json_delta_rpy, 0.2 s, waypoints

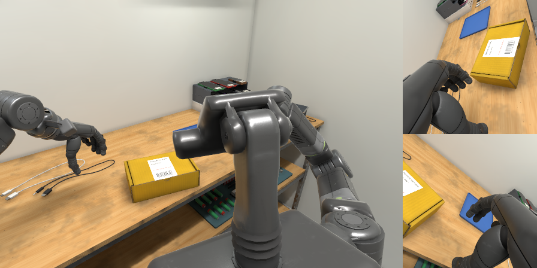R 517 -195 1004, 25 7 -97, 93 25 26, 70, tips 15 4 124, 24 89 125, 7 89 125, -10 40 66, -21 39 59. L 523 213 1013, 6 -7 -100, -69 72 -9, 70, tips 15 -4 124, 21 -90 125, 4 -89 125, -12 -90 122, -27 -91 109. Base. Camera -82 164 1384, 80 -36 -47, -40 -92 3

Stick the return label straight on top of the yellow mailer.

{"right": {"position": {"x": -0.3, "y": 0.5, "z": 0.2}, "thumb": {"thumb_x": 0.1, "thumb_y": 0.8, "thumb_z": 0.0}, "index": {"index_x": 0.0, "index_y": -0.5, "index_z": 0.0}, "middle": {"middle_x": -0.1, "middle_y": -0.5, "middle_z": 0.0}, "ring": {"ring_x": -0.1, "ring_y": 0.0, "ring_z": 0.0}, "little": {"little_x": 0.3, "little_y": -0.1, "little_z": -0.1}}, "left": {"position": {"x": -3.7, "y": 7.3, "z": 1.3}, "rotation": {"roll": 0.2, "pitch": 0.0, "yaw": 1.0}, "thumb": {"thumb_x": 0.1, "thumb_y": -0.1, "thumb_z": 0.0}, "index": {"index_x": -0.1, "index_y": -0.2, "index_z": -0.1}, "middle": {"middle_x": 0.1, "middle_y": -0.4, "middle_z": -0.3}, "ring": {"ring_x": 0.0, "ring_y": -0.2, "ring_z": 0.0}, "little": {"little_x": 0.1, "little_y": 0.1, "little_z": 0.0}}}
